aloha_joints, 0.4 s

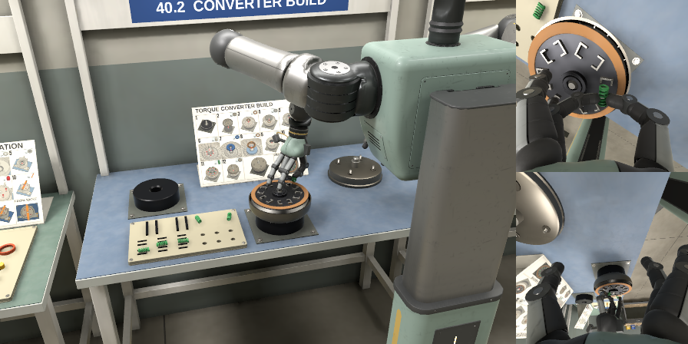R joints 99 40 -112 121 -53 3 -10, 432 -73 181, -2 34 -94, -100 0 2, 119, tips 0 -69 145, 23 103 129, 0 67 147, -23 103 129. L joints 100 33 -123 115 -72 0 -72, 425 215 123, -9 15 -98, 49 -86 -18, 8, tips 0 15 129, 23 -79 145, 0 -11 130, -23 -77 145. Torso joints 844. Base. Camera -803 591 827, 86 -19 -47, -22 -97 -2
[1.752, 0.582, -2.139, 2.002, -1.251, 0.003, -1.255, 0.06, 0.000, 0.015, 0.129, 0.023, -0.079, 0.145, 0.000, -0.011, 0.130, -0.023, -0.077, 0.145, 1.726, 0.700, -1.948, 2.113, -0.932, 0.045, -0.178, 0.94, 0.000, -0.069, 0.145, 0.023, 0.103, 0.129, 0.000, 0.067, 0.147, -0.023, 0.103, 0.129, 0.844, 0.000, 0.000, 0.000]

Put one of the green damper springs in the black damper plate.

[1.716, 0.595, -2.137, 1.918, -1.228, 0.102, -1.346, 0.00, 0.000, 0.010, 0.126, 0.023, -0.078, 0.145, 0.000, -0.003, 0.126, -0.023, -0.077, 0.145, 1.726, 0.700, -1.948, 2.113, -0.932, 0.045, -0.179, 0.94, 0.000, -0.069, 0.145, 0.023, 0.103, 0.129, 0.000, 0.067, 0.147, -0.023, 0.103, 0.129, 0.844, 0.000, 0.000, 0.000]
